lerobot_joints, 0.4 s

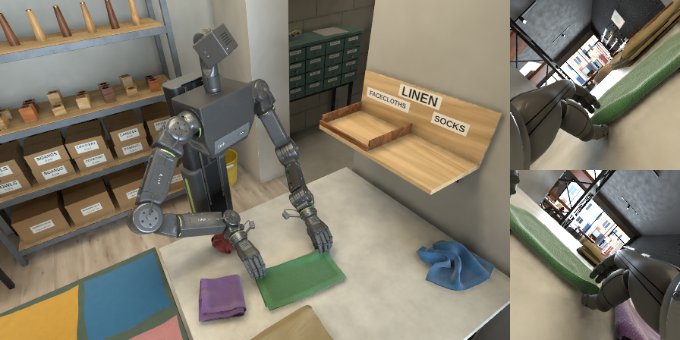R joints 36 57 -89 116 -32 -79 112, 464 -261 27, 52 -16 -84, 80 -25 54, 30, tips 13 18 104, 18 61 106, 3 61 105, -11 61 102, -23 63 92. L joints 24 10 -50 83 -12 -27 39, 570 -59 26, 47 -27 -84, -73 42 -54, 30, tips 13 -18 105, 18 -60 105, 3 -61 105, -11 -61 102, -23 -63 92. Torso joints 716. Base. Camera 921 -705 907, -57 58 -58, 75 66 -8
{"right_j1.pos": 36.0, "right_j2.pos": 57.5, "right_j3.pos": -88.9, "right_j4.pos": 116.1, "right_j5.pos": -31.7, "right_j6.pos": -79.2, "right_j7.pos": 112.3, "right_grip.pos": 37, "right_thumb_x.pos": 12.8, "right_thumb_y.pos": 18.3, "right_thumb_z.pos": 104.4, "right_index_x.pos": 17.8, "right_index_y.pos": 60.5, "right_index_z.pos": 105.6, "right_middle_x.pos": 3.2, "right_middle_y.pos": 60.6, "right_middle_z.pos": 105.3, "right_ring_x.pos": -10.7, "right_ring_y.pos": 61.1, "right_ring_z.pos": 102.1, "right_little_x.pos": -23.5, "right_little_y.pos": 62.9, "right_little_z.pos": 92.0, "left_j1.pos": 23.6, "left_j2.pos": 10.1, "left_j3.pos": -49.5, "left_j4.pos": 82.6, "left_j5.pos": -12.4, "left_j6.pos": -26.5, "left_j7.pos": 38.9, "left_grip.pos": 37, "left_thumb_x.pos": 12.6, "left_thumb_y.pos": -17.8, "left_thumb_z.pos": 104.7, "left_index_x.pos": 18.0, "left_index_y.pos": -60.5, "left_index_z.pos": 105.4, "left_middle_x.pos": 3.2, "left_middle_y.pos": -60.5, "left_middle_z.pos": 105.1, "left_ring_x.pos": -10.7, "left_ring_y.pos": -61.4, "left_ring_z.pos": 102.3, "left_little_x.pos": -23.3, "left_little_y.pos": -62.5, "left_little_z.pos": 91.7, "t1.pos": 716.5, "forward.pos": 0.0, "left.pos": 0.0, "turn_left.pos": 0.0}

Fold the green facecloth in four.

{"right_j1.pos": 36.2, "right_j2.pos": 65.0, "right_j3.pos": -85.5, "right_j4.pos": 126.1, "right_j5.pos": -24.6, "right_j6.pos": -70.8, "right_j7.pos": 103.6, "right_grip.pos": 45, "right_thumb_x.pos": 12.8, "right_thumb_y.pos": 15.0, "right_thumb_z.pos": 104.4, "right_index_x.pos": 17.8, "right_index_y.pos": 63.9, "right_index_z.pos": 105.6, "right_middle_x.pos": 3.2, "right_middle_y.pos": 64.0, "right_middle_z.pos": 105.3, "right_ring_x.pos": -10.7, "right_ring_y.pos": 64.5, "right_ring_z.pos": 102.1, "right_little_x.pos": -23.5, "right_little_y.pos": 65.5, "right_little_z.pos": 92.0, "left_j1.pos": 20.6, "left_j2.pos": 16.2, "left_j3.pos": -50.3, "left_j4.pos": 94.8, "left_j5.pos": -8.9, "left_j6.pos": -34.3, "left_j7.pos": 38.2, "left_grip.pos": 45, "left_thumb_x.pos": 12.6, "left_thumb_y.pos": -14.6, "left_thumb_z.pos": 104.7, "left_index_x.pos": 18.0, "left_index_y.pos": -63.8, "left_index_z.pos": 105.4, "left_middle_x.pos": 3.2, "left_middle_y.pos": -63.9, "left_middle_z.pos": 105.1, "left_ring_x.pos": -10.7, "left_ring_y.pos": -63.3, "left_ring_z.pos": 102.3, "left_little_x.pos": -23.3, "left_little_y.pos": -65.9, "left_little_z.pos": 91.7, "t1.pos": 716.6, "forward.pos": 0.0, "left.pos": 0.0, "turn_left.pos": 0.0}
